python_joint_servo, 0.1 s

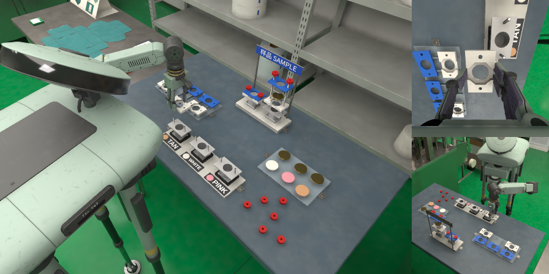R joints -82 109 63 121 60 102 56, 567 97 124, 1 1 -100, -98 21 0, 53. Torso joints 577. Base. Camera -110 -538 899, 55 40 -73, 59 -81 0
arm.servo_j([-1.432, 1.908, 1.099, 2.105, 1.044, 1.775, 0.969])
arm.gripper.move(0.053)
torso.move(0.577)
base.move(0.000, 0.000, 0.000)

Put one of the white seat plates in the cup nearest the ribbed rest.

arm.servo_j([-1.459, 1.927, 1.026, 2.219, 0.951, 1.752, 0.861])
arm.gripper.move(0.047)
